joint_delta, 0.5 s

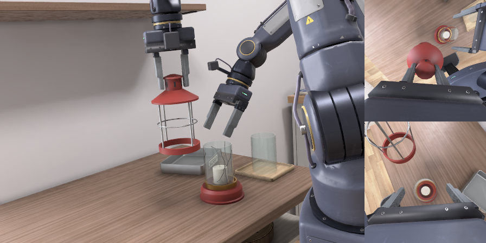R joints -9 29 7 109 4 26 125, 479 -33 193, 25 47 -85, 89 -46 0, 110. L joints -58 36 -58 80 10 81 144, 477 124 336, 0 -1 -100, -62 -78 1, 47. Torso joints 559. Base. Camera -114 749 413, 66 -72 -19, -74 -66 -9

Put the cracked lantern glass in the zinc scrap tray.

R508510514501507494482500 L500501500499499501500490 B500500500
